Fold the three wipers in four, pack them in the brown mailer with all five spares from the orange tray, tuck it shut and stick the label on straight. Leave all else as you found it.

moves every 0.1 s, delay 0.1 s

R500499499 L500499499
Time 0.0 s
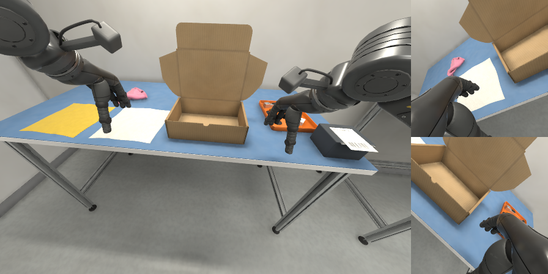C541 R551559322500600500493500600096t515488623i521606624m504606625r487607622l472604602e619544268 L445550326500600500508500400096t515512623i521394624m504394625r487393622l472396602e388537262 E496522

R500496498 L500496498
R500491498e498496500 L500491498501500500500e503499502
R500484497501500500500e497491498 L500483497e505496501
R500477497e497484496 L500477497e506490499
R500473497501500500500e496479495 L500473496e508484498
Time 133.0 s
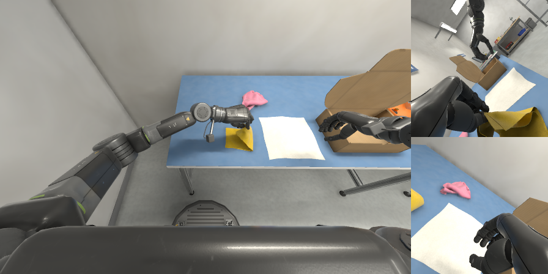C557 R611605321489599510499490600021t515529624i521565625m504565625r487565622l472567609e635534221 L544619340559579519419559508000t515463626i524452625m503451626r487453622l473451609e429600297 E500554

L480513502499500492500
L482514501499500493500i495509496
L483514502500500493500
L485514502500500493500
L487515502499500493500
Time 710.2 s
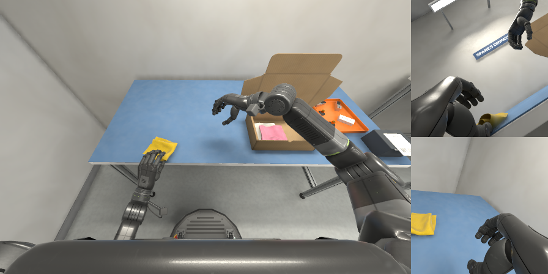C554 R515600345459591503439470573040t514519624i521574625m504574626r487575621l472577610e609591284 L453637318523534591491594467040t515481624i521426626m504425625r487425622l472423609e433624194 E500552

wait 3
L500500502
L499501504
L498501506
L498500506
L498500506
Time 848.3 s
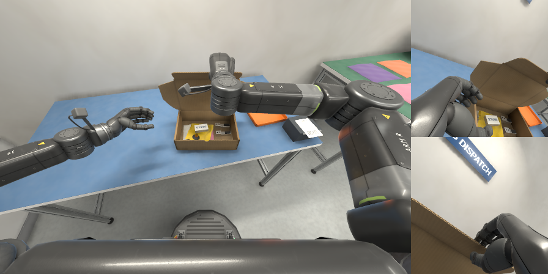C554 R509568370500570572500428570011t515533625i521560626m504558626r488558622l472562609e588555309 L448596339591536523524500403050t515486624i521420625m504421625r487420622l472418610e365560245 E500552

Rt500506500i500494500l500495500
Rt500503499i500497499m500498499r500498499l500494500
Rt501511495i500495497m500495498r500496498
Rt502522490i499490495m500493497r501495498
Rt503529486i499487494m500493497
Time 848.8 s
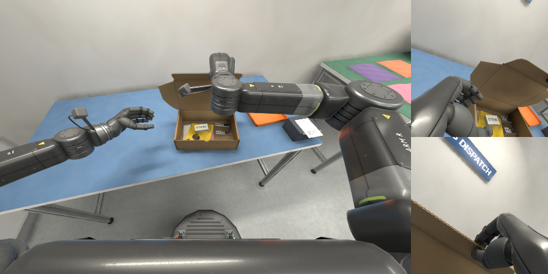C554 R509568370500570572500428570000t515539625i521553625m504555625r487553622l472553609e588555309 L448596339590536523524500403050t515486624i521420625m504421625r487420622l472418610e365560245 E500552

Rt503527487r501495498l501498499
hold
R501498499500500501500
hold
Rt503526488
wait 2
R501500499503500501500
R501502498506500501500
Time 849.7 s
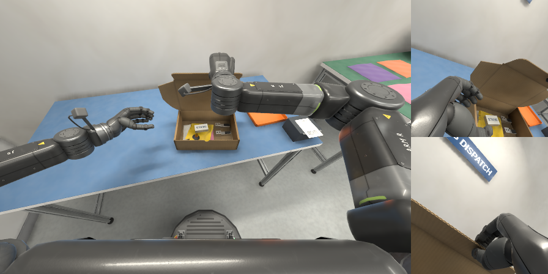C554 R509568370500570571499429570000t515540624i520552625m504553624r487553622l472553609e588555309 L448596339591536523524500403050t515486624i521420625m504421625r487420622l472418610e365560245 E500552

R501504497508500501500e499504500
R501505496509501501500
R501505496509501501500
R501506495508500501500
R501507495508500501500
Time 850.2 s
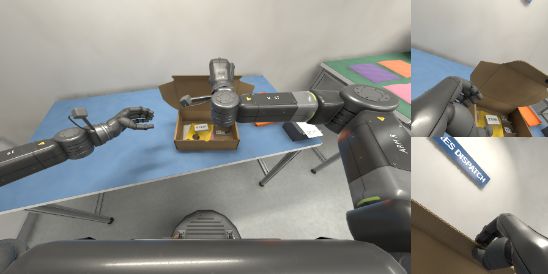C554 R509570369500559580500420559000t515540624i520552625m504553624r487553622l472553609e589557309 L448596339591536523524500403050t515486624i521420625m504421625r487420622l472418610e365560245 E500552

R501507496508500501500
R501508497508500501500
R501508497508500501500
R501509497508500501500
R501509498508501501500
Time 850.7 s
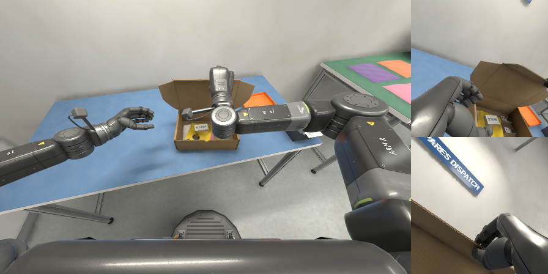C554 R509572367499547588500412547000t515540624i520553625m504553624r487553622l472553609e589562309 L448596339590536523524500403050t515486624i521420625m504421625r487420622l472418610e365560245 E500552

R501509498508500501500
R501509499508500500500e496507500
R501509499507500500500e496506500
R501509500507500501500e495508500
R501510500507500501500i500488495m501494497l500499500e495510500
